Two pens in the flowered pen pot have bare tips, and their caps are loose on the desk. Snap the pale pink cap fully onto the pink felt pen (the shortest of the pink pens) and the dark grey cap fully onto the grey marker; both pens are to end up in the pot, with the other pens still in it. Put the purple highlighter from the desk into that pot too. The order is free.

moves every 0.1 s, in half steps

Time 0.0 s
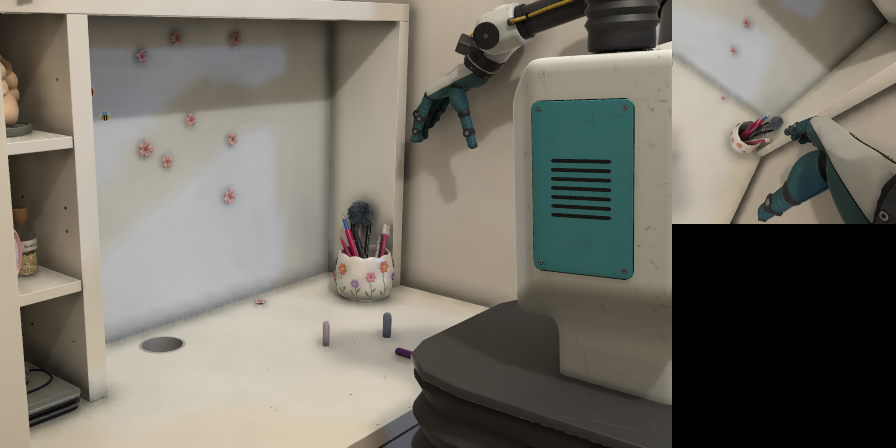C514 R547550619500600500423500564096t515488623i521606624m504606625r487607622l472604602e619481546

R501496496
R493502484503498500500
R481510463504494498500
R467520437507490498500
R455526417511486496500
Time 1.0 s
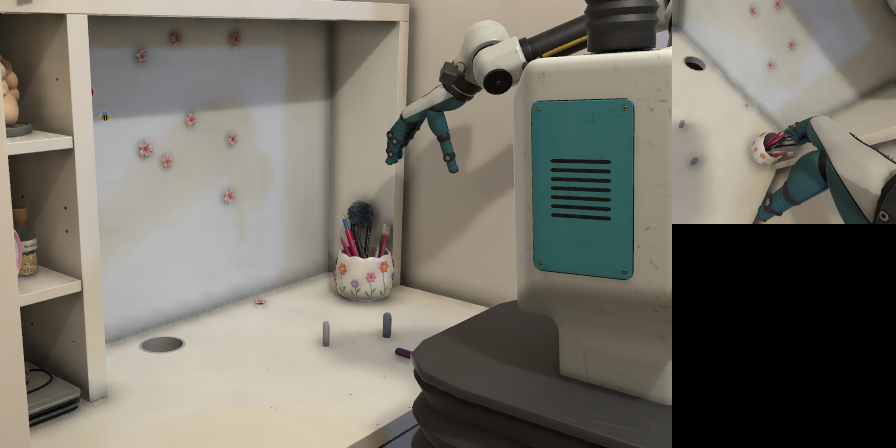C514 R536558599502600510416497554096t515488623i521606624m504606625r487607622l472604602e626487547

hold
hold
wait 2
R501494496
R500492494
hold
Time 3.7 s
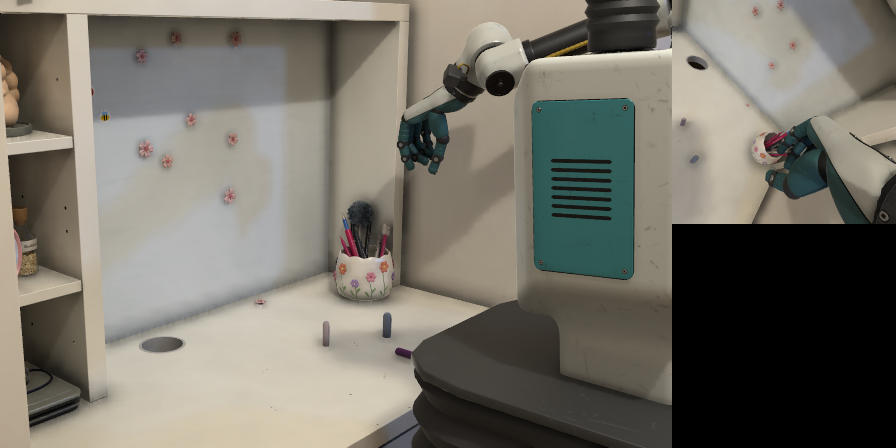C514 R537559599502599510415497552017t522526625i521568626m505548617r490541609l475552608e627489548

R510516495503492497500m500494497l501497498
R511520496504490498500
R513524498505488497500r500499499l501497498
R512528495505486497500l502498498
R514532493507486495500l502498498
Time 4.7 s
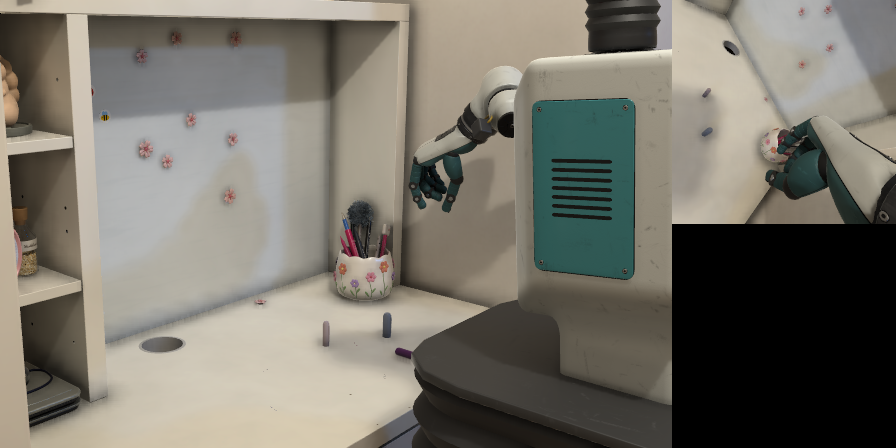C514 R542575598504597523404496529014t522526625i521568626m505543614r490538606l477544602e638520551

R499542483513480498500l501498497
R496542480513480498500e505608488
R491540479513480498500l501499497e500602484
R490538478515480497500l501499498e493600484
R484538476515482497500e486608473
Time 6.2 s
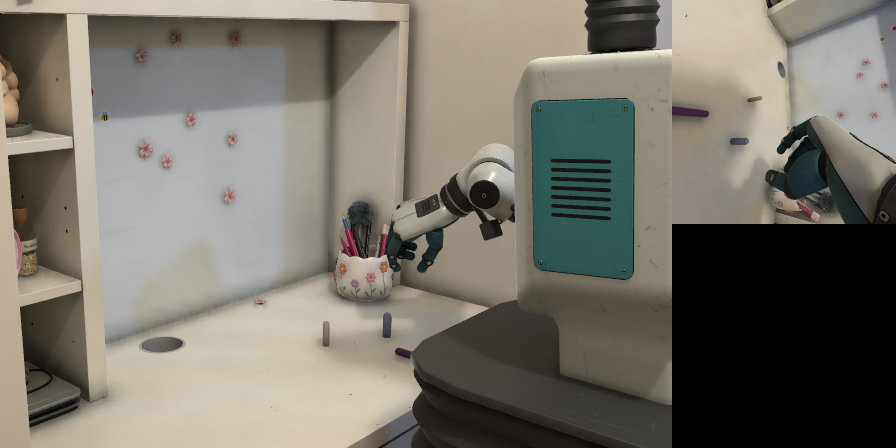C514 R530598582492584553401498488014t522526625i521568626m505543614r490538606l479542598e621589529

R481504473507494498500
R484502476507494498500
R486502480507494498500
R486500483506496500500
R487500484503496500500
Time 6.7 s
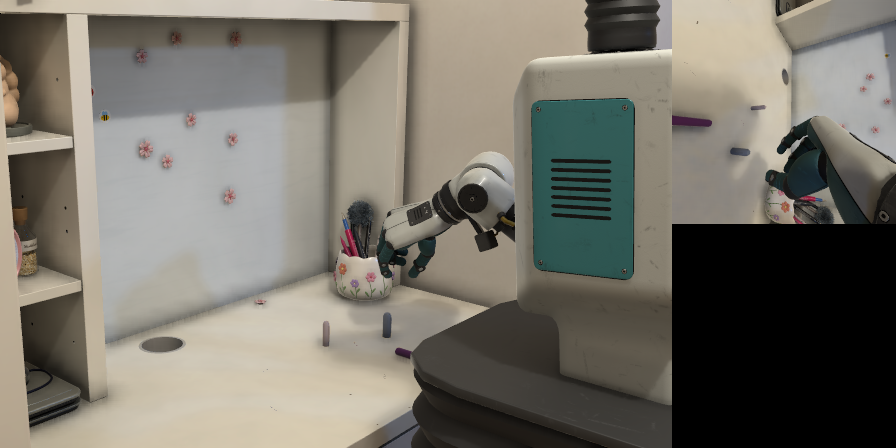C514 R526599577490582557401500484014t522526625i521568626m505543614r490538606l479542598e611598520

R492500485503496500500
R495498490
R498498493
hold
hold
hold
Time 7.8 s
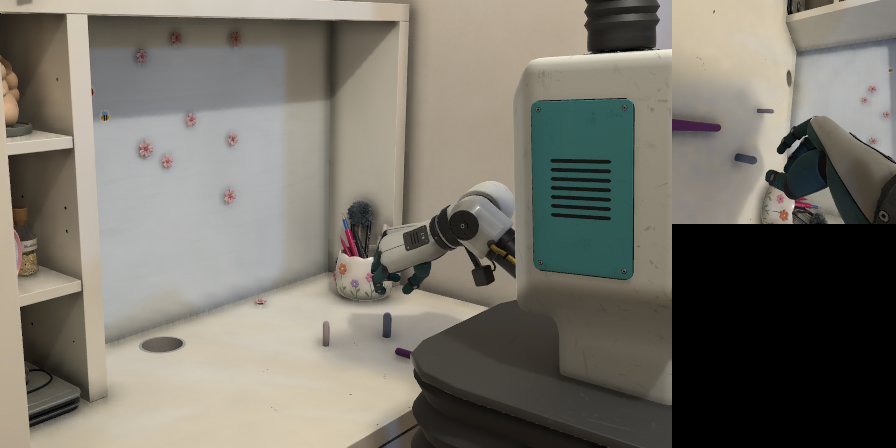C514 R524606574487572568402500482014t522526625i521568626m505543614r490538606l479542598e605607501

R496538486521500503500
R498520493512500502500
hold
R498498499
hold
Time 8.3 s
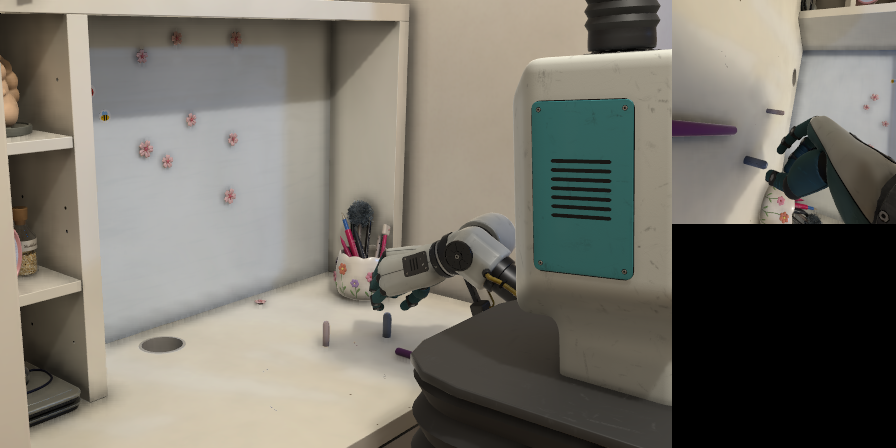C514 R523612573487565575402500482014t522526625i521568626m505543614r490538606l479542598e604609491

hold
hold
R497508510502500501500
R495522522
R494530529
R492530528
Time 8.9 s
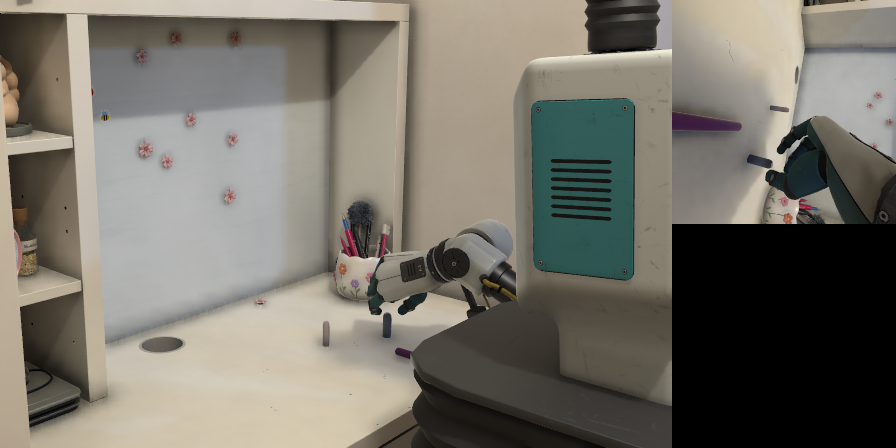C514 R522615577486564575402500482014t522526625i521568626m505543614r490538606l479542598e605608494

R494526519503500500500
R498520509
hold
R500502497
hold
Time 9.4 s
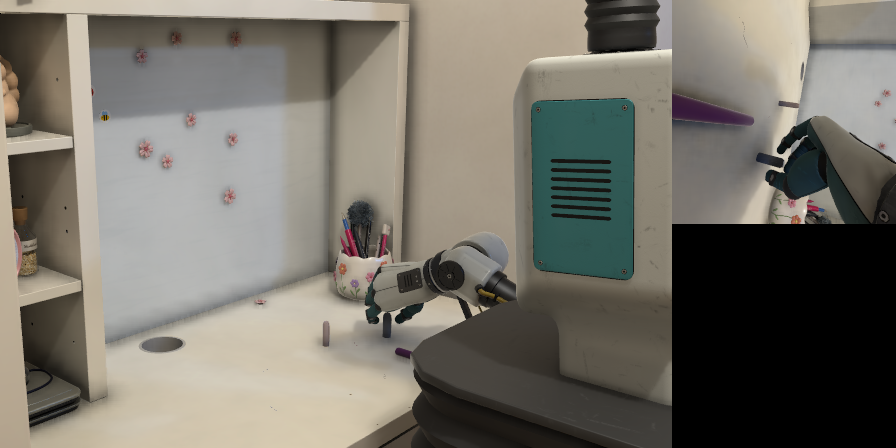C514 R522620579486563576402500482014t522526625i521568626m505543614r490538606l479542598e605608494

hold
hold
Rt500509500i500494501
hold
Ri500494500
Ri500493499
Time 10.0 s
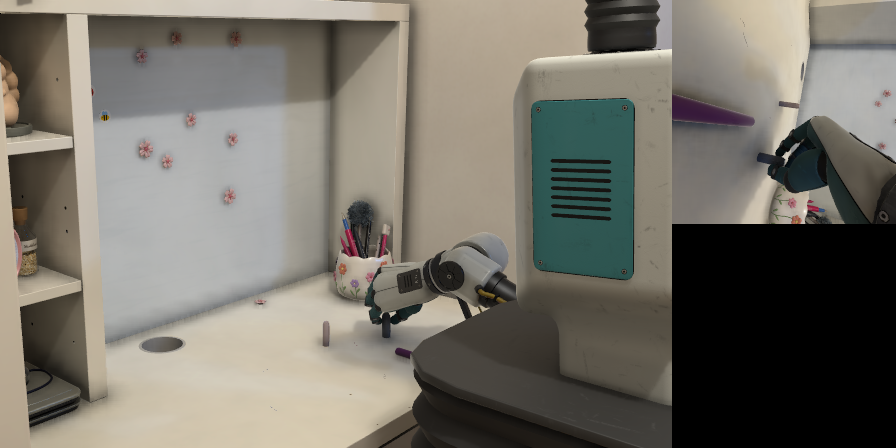C514 R522620579486563576402500482003t522534625i521562626m505543614r490538606l479542598e605608494

hold
Ri500494499
Rt499502499i500492498
Rt499503498i499491497
hold
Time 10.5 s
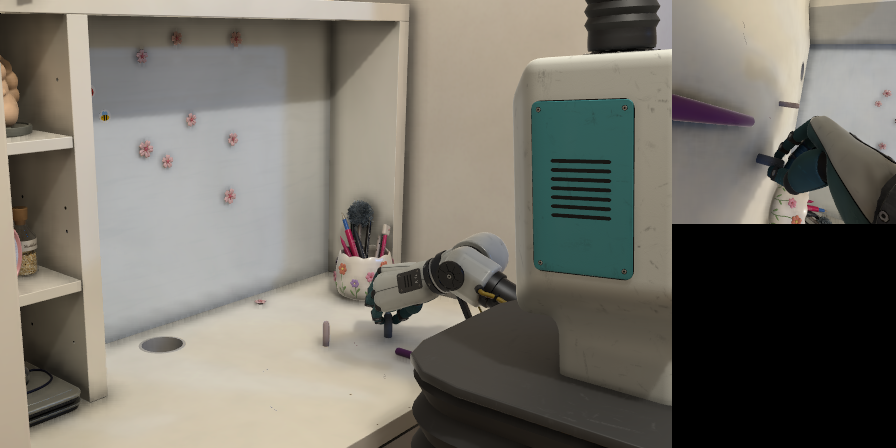C514 R522620579486563576402500482003t521532625i521557626m505543614r490538606l479542598e605608494

Rt499506497i499494497
Rt500508498
hold
hold
R498474499
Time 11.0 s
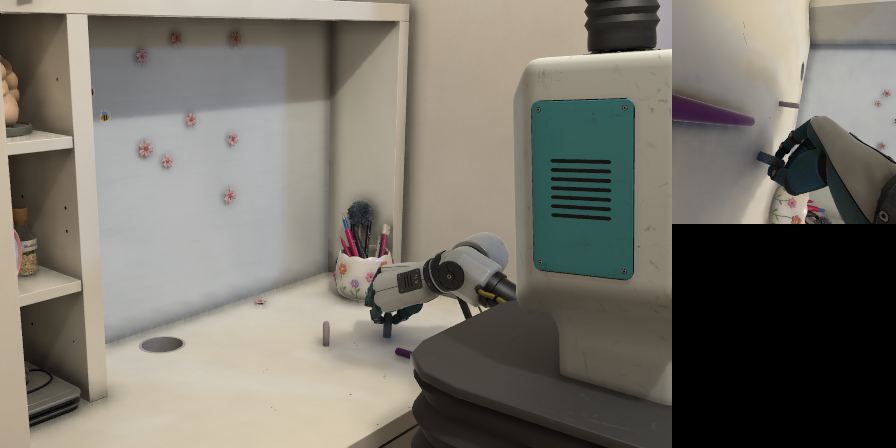C514 R522620579486564576402500482002t522533624i521557625m505543614r490538606l479542598e605608494

R497450500
R490430512500502500500t499502500i501499500
R475428529498504499500t498504501i501499501
R456436552498508499500t498505500i501498500
R440446570500510500500t498507500i500496500
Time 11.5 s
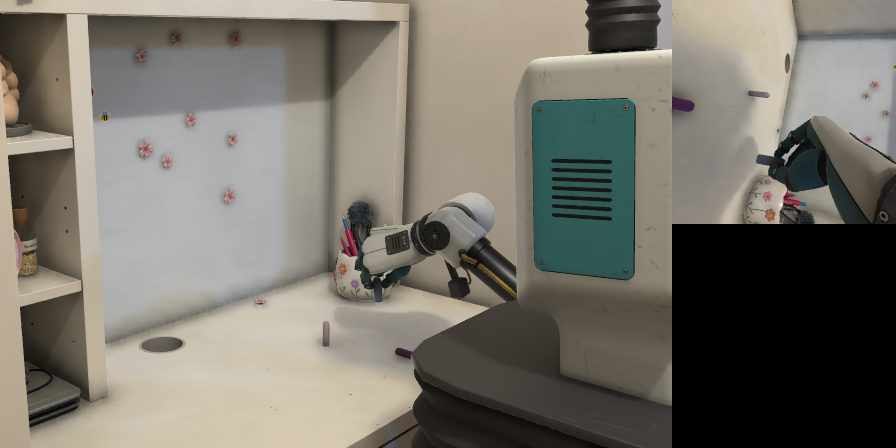C514 R516605587489564576401500486002t520534626i522559627m505543614r490538606l479542598e596607503

R432452579500510500500t500506499i499494498
R431452581500510500500t501504499i498493497
R432452579500510500500
R434454578500510500500
R443460567500508500500
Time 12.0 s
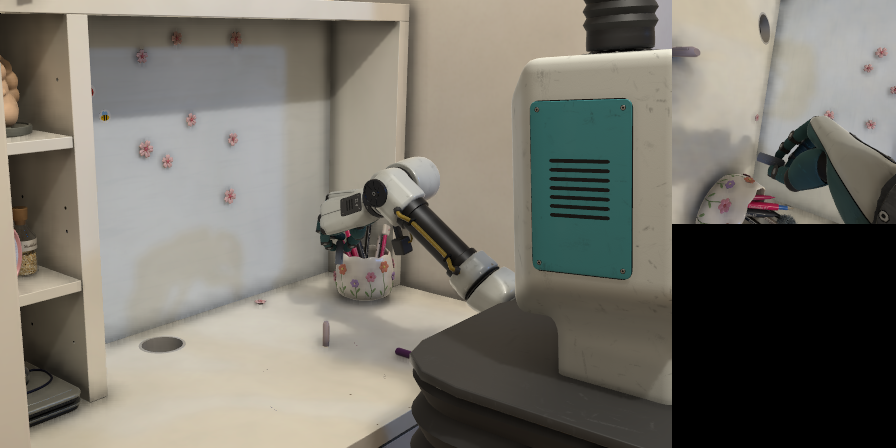C514 R500595607496565576400500494002t521533626i520558626m505543614r490538606l479542598e571599518

R455466553502506501500
R475480529
R491488508
hold
hold
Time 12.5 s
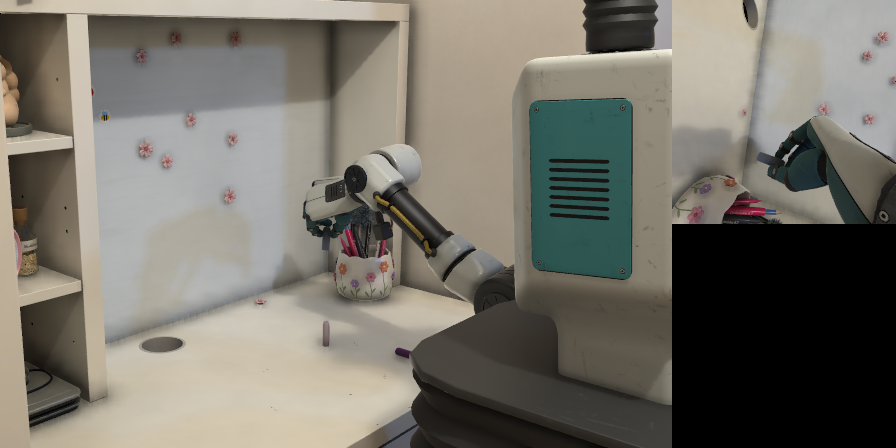C514 R495591613497564577400500496002t521533626i520558626m505543614r490538606l479542598e564594523

hold
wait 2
R500494497e498504506
Re495512509
Re491522513
Re491528516
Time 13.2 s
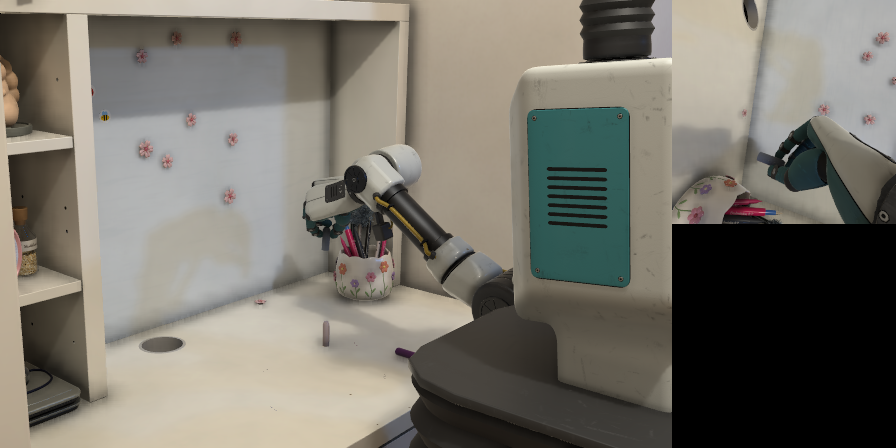C514 R495591613497564577400500496002t521533626i520558626m505543614r490538606l479542598e563596524

Re489530519
R501494498e490528518
Re491522513
R501494498
hold
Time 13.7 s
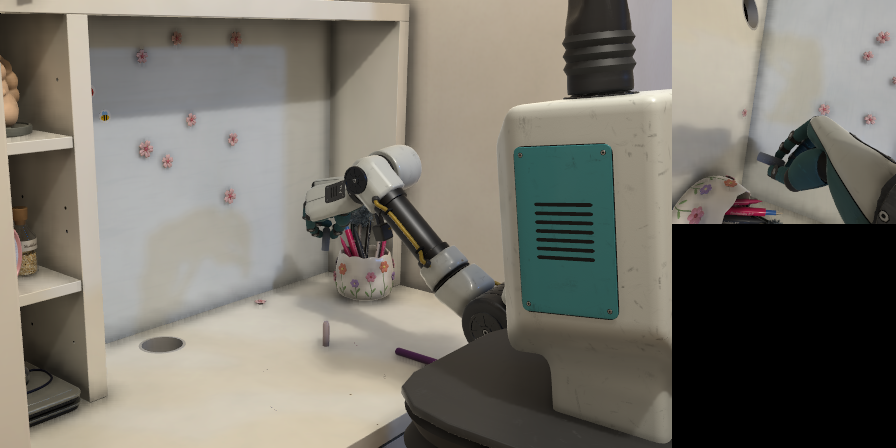C514 R495592613497564577400500496002t521533626i520558626m505543614r490538606l479542598e561602527

hold
hold
hold
hold
R511490518495504496500
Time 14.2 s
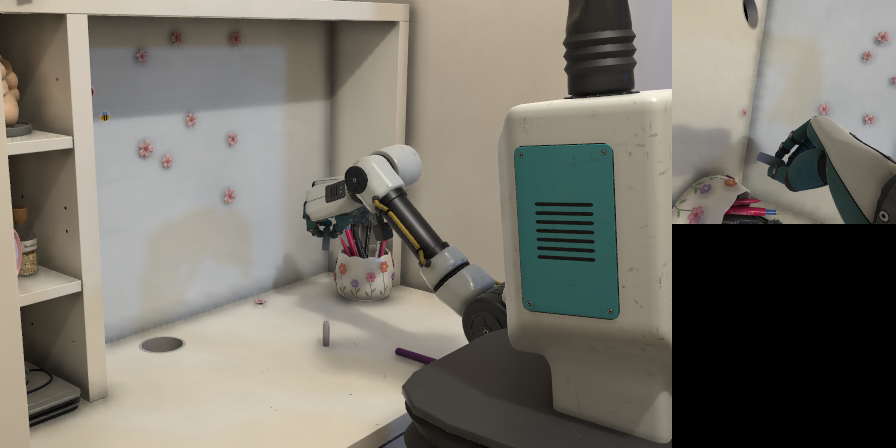C514 R495592613497564576400500496002t521533626i520558626m505543614r490538606l479542598e561602527

R524482539492506494500
R539470565488508492500
R549468578485510490500
R552466587483512489500
R545470586483512489500
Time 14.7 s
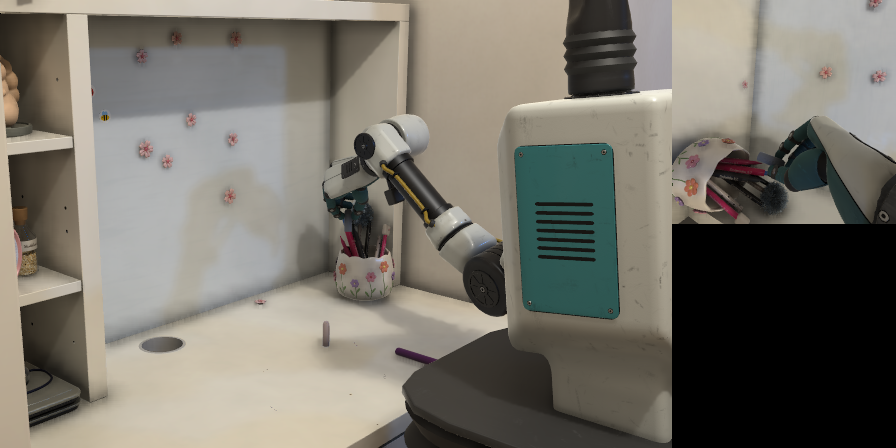C514 R506586631509573568400508504002t521533626i520558626m505543614r490538606l479542598e562590542

R528480582485510490500
R510492577489508491500
R497504568492506494500
R492508556494506495500
R492504530
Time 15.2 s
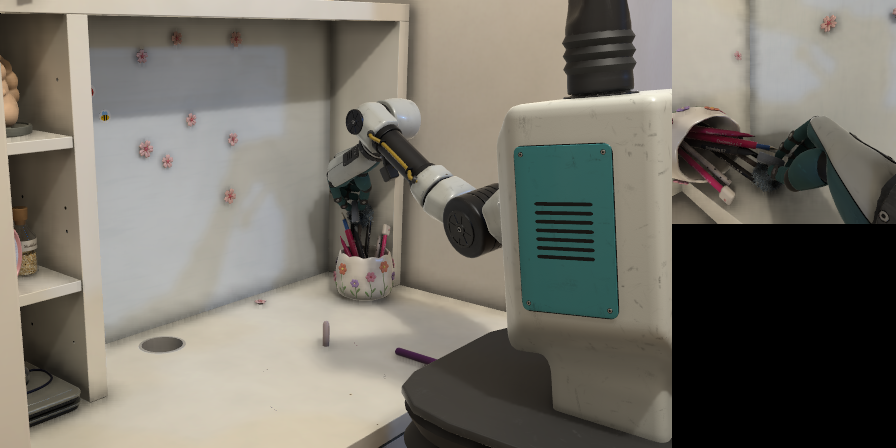C514 R508586648518578560402515509002t521533626i520558626m505543614r490538606l479542598e555571552

hold
R500496497
hold
R500496497
R498502496501500498500
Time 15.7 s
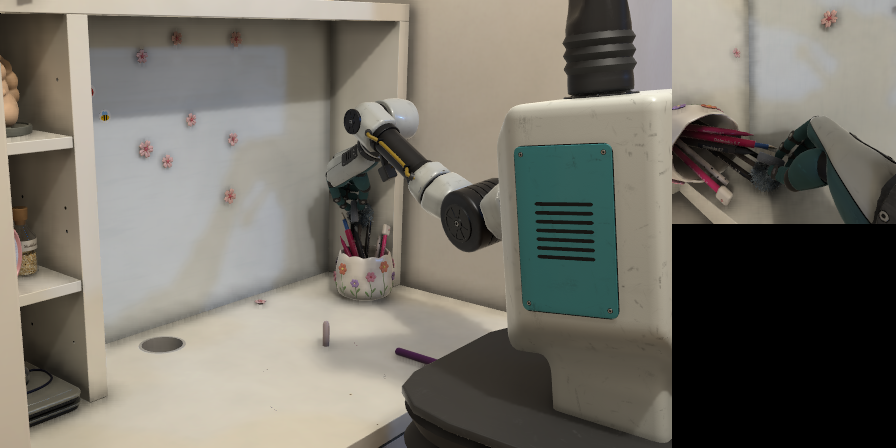C514 R508586649518578560402515510002t521533626i520558626m505543614r490538606l479542598e554569552

R498510496500498497500
R498514496500498497500
R500514497
R501512493
R506512487
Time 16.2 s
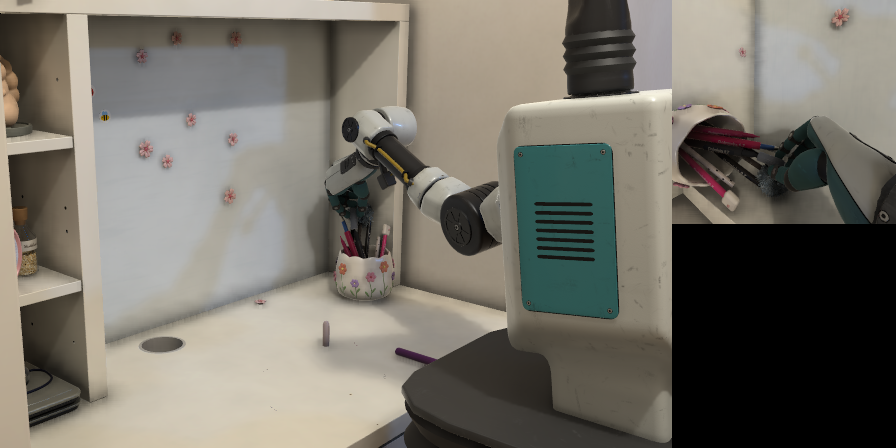C514 R508590648518577561402517509002t521533626i520558626m505543614r490538606l479542598e554570551

R511508478504500501500
R519502466512500502500
R523496454519500503500
R527494447523500504500
R527496444524500502500
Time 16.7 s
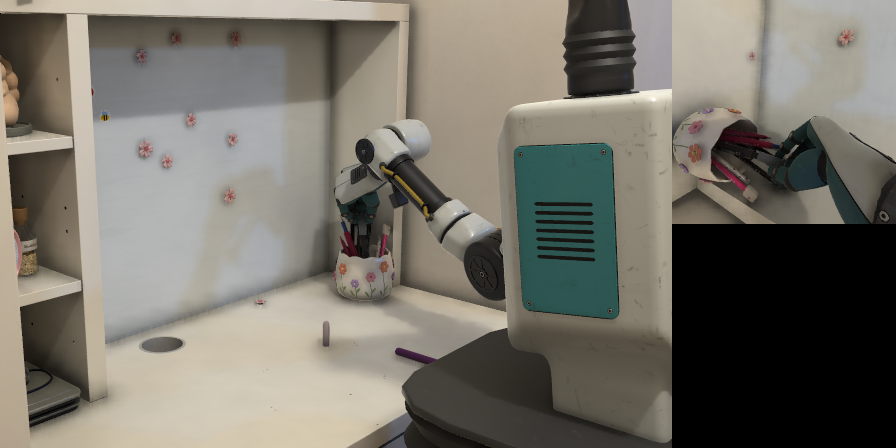C514 R513591639517569570401513511002t521533626i520558626m505543614r490538606l479542598e563586546

R527500447523500504500
R519500459519500503500
R511498478
hold
hold
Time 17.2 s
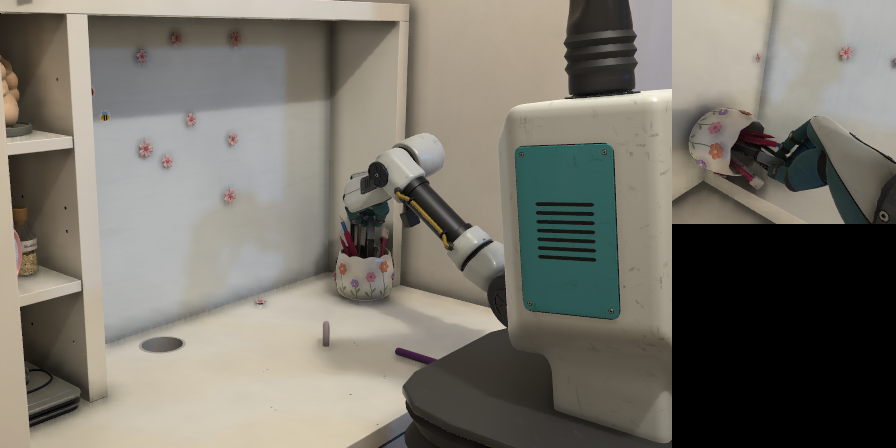C514 R516591633516562577401511512002t521533626i520558626m505543614r490538606l479542598e571596540

hold
R500502497
R501510496498500499500
R501518496495500496500
R501522496495500490500t500502498
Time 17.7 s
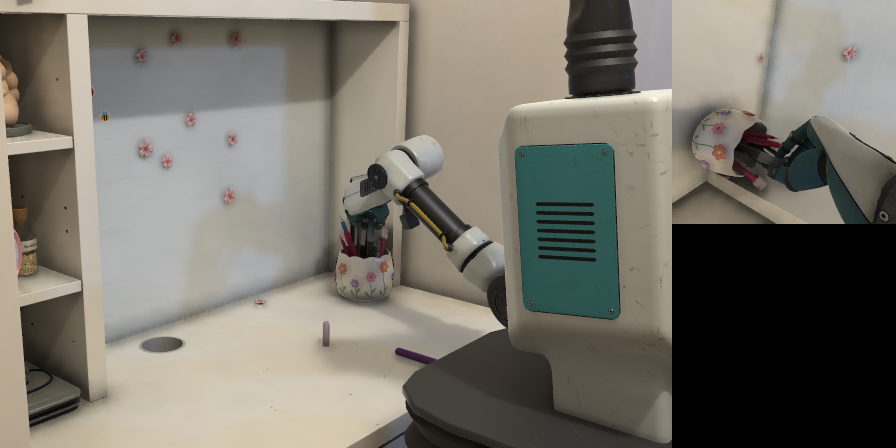C514 R516592633517562576401512512002t521533626i520557625m505542613r490538606l479542598e571596540

R498528496492502482500t501503497
R498532499490502478500t501504496m499502503
R500530500492500491500t500506497m499504505
R503530497495500509500t499510497m498507506
R505530497497500521500t500512498m498510508
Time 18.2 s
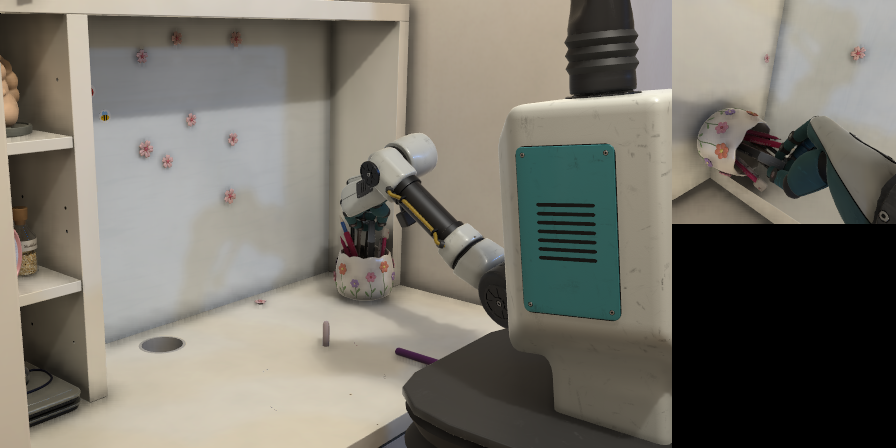C514 R516593633519563575402515512001t522531624i520555625m506540610r490538606l479542598e568595540

R505530497498500527500
R504530498498500527500
R501532498496498523500
R500532500495500506500
R500532500492500488500
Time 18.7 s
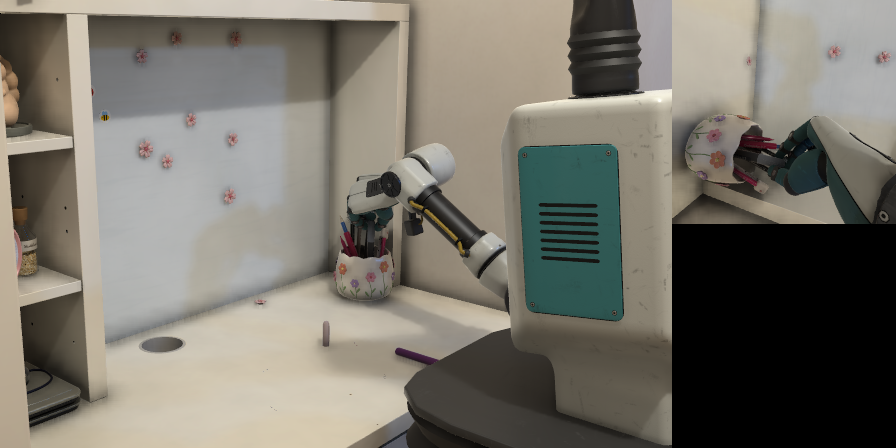C514 R516593633509563577401500512002t521533625i520557625m505544612r490538606l479542598e577598539

R496532499491500474500
R496534499491500471500
R498532499492502472500
R501532498493502478500
R503528497494500495500
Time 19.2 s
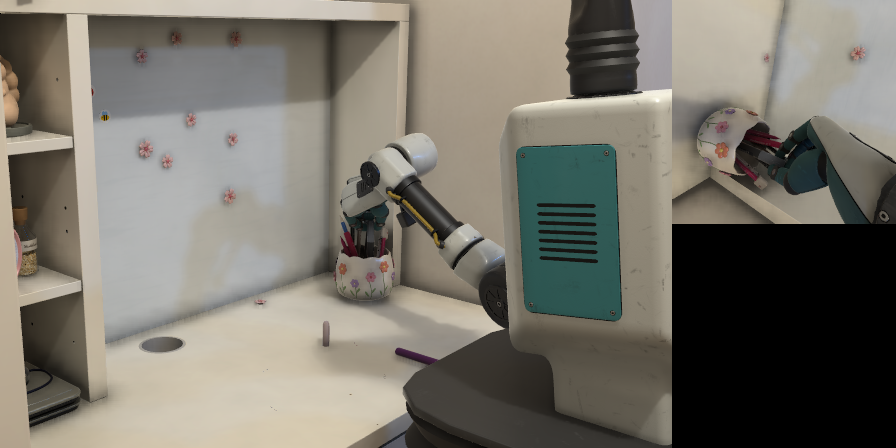C514 R516593633521562575402518512001t522533624i520557625m505542611r490538606l479542598e568595540

R503524497497500510500t503509498m500500503
R504516498500500513500t504509497
R503508500501500508500t505509497m500499502
R498498499m500502504
R498490499502500501500m500506506
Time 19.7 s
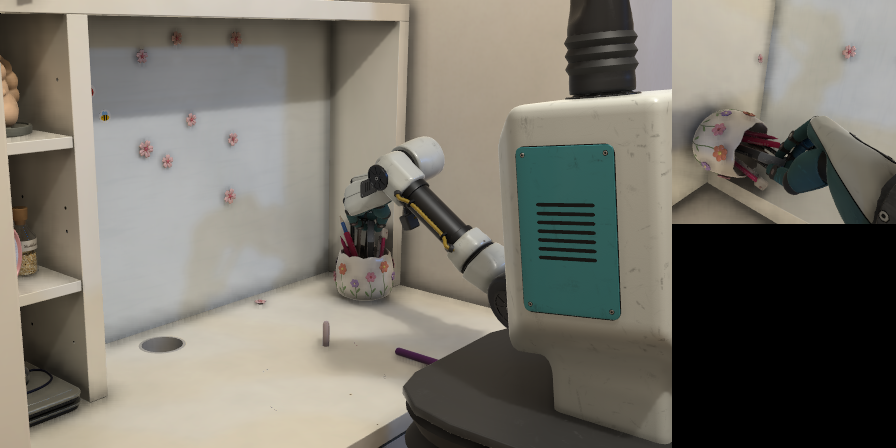C514 R516593633516563576401511512000t525534624i520557625m505539611r490538606l479542598e571596540

R500484497m499509507
R500480497
Rt496507498m500501500
Rt492508498m500497497
R501496496t490509498m500495495
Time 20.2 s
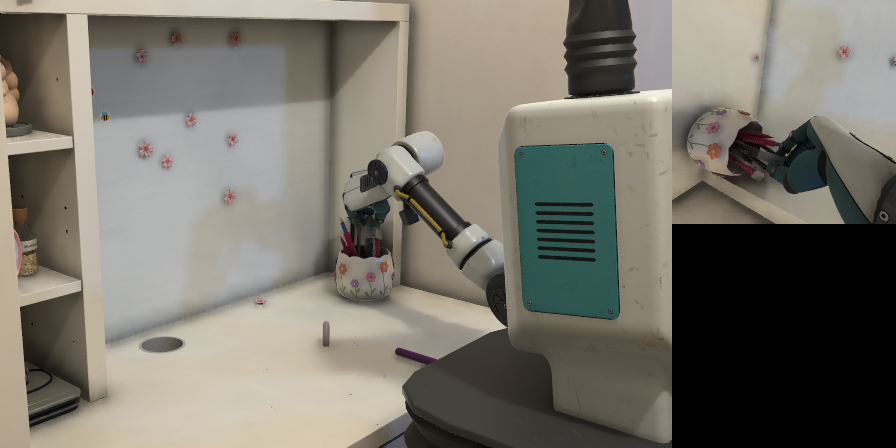C514 R516590633516562577401510512000t524536624i520559626m504544614r490538606l479542598e571595540

Ri500493498m501494495
Rt494509498
Rt497510498m500495498
Rt504509498m500503503
Rt509508498m500506505
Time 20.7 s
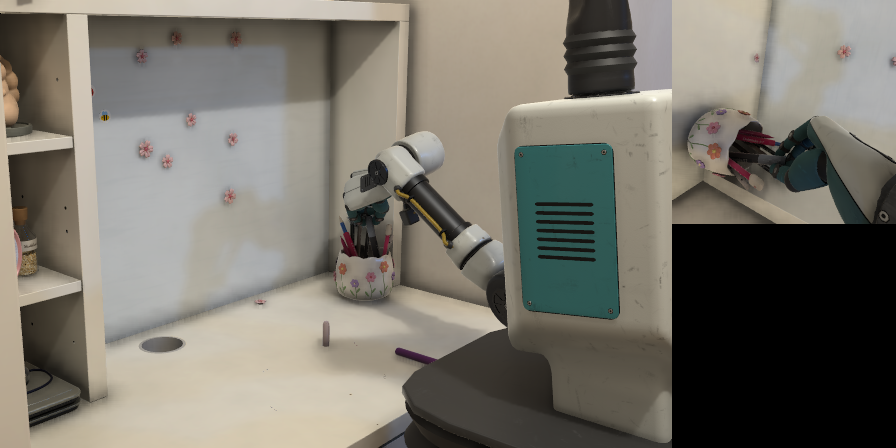C514 R516590633516562576401510512000t521536625i521560626m505540612r490538606l479542598e571595540

Rt511507497m500505503
Rt508507498
Rt502506499
Rt495505499i500494498m500499500
hold
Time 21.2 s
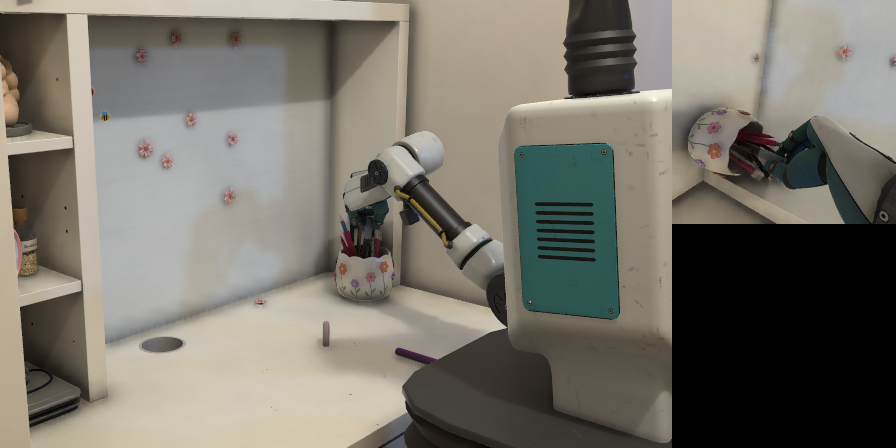C514 R516590633516562576401510512000t528536625i521559626m505543614r490538606l479542598e571595540

R497494503493500496500
R495492509484500491500
R493490518474500488500
R493490520465502486500
R493492523462502483500
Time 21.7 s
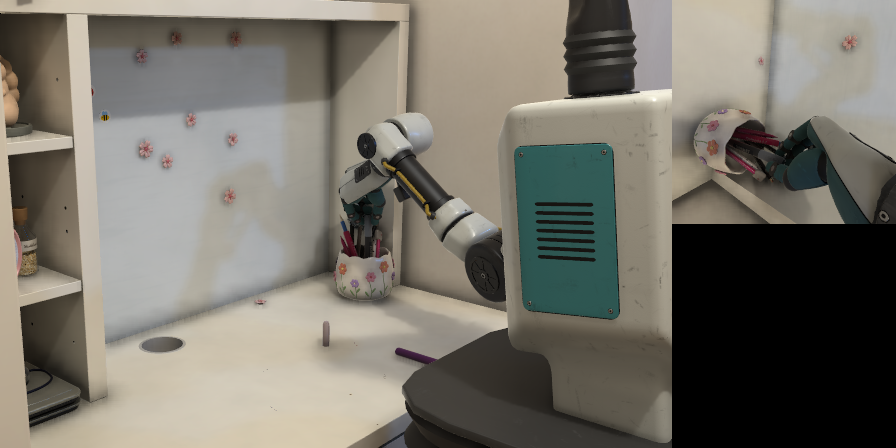C514 R515590637523574563403521510000t526536625i521559626m505543614r490538606l479542598e564586546

R492498522463500484500
R493502520468500486500
R494500516472500489500
R496498507484500494500
R500496500494500498500
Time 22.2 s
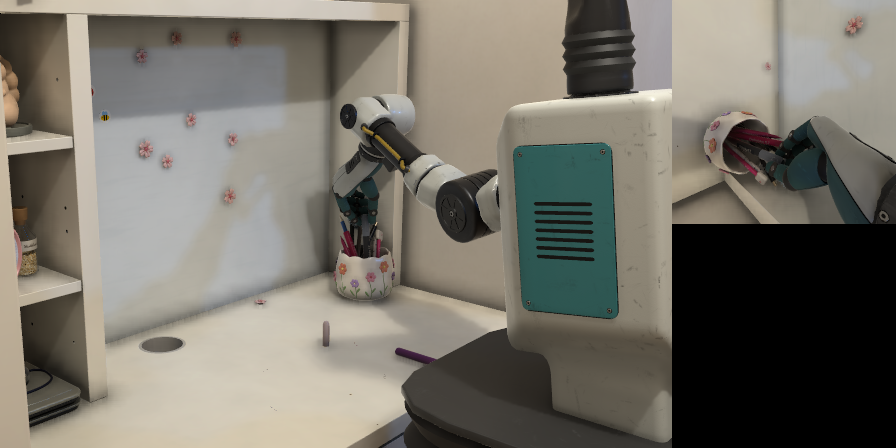C514 R513591641530584545405532504000t526536625i521559626m505543614r490538606l479542598e553566553

hold
hold
hold
Rt498499500i500501500
Rt498488499i500506500
Rt499490499i499506500
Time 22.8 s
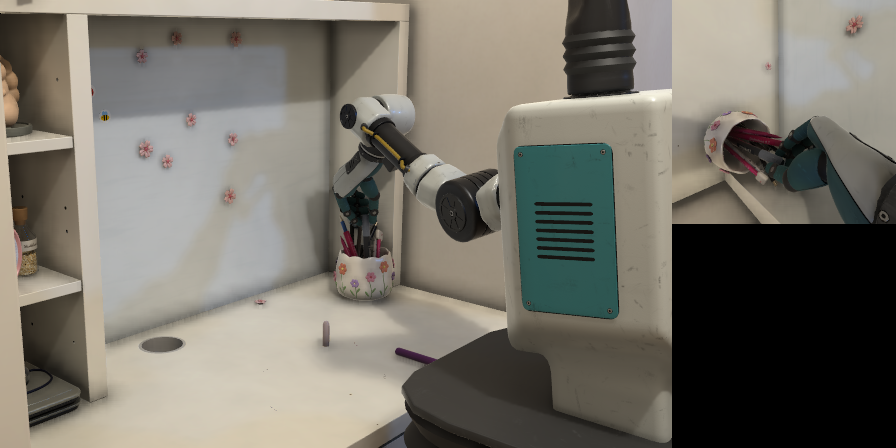C514 R514591641530584545405532504004t525533625i521561626m505543614r490538606l479542598e552566553

Rt499489499i499506500
Rt498495500i500505500
Rt498499501i501502500
Rt498502501
hold
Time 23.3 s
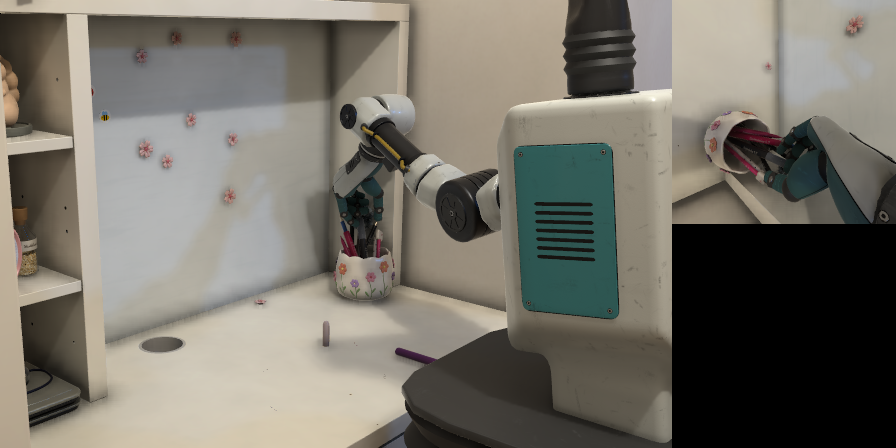C514 R514591641530584545405532504016t523524625i521567626m505543614r490538606l479542598e552566553

Rt499501500
hold
hold
R498474490
R493452484
R481432470
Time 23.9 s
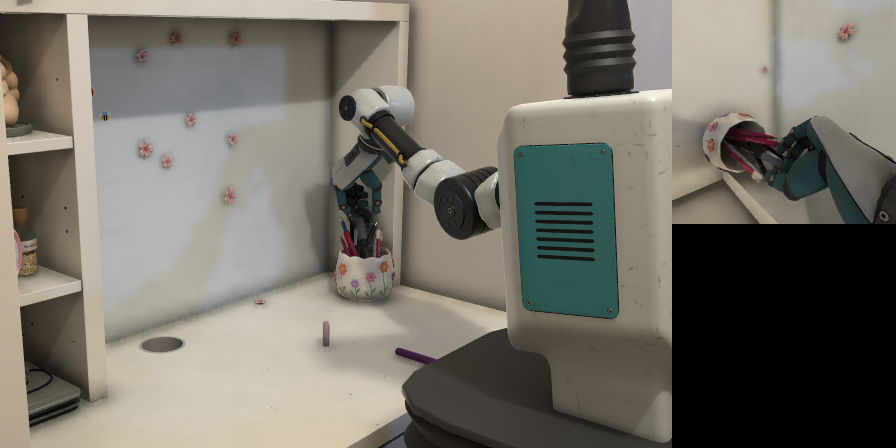C514 R513586639530584545405532504015t522525625i521567626m505543614r490538606l479542598e552565553

R469432453
R462442428502496501500
R462464409503490505500
R476494398507484511500
R490516397508480512500
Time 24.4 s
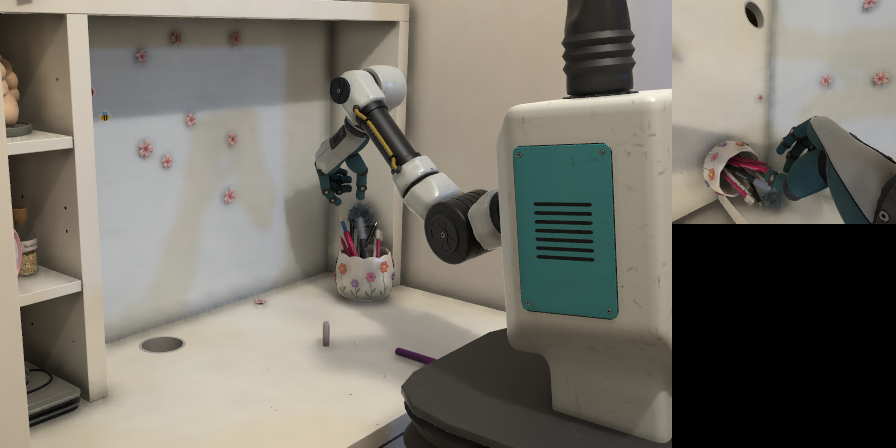C514 R505577620522584550404527498015t522525625i521567626m505543614r490538606l479542598e548573547

R500532392510476513500
R501536388510472516500
R501540382511472518500
R501538382511472518500
R499540381511470518500
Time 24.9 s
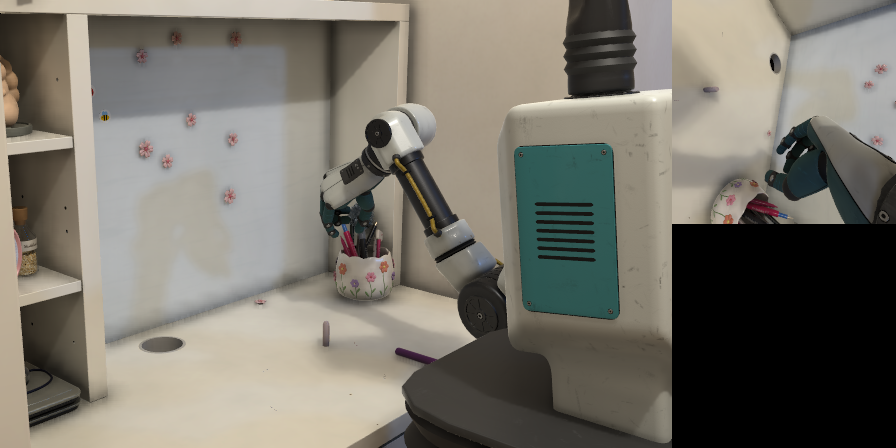C514 R504587593498579561404515478015t522525625i521567626m505543614r490538606l479542598e560597532

R501540382511470518500
R499542384511472518500
R500544387511472518500
R497556402511470518500
R494572427513470516500
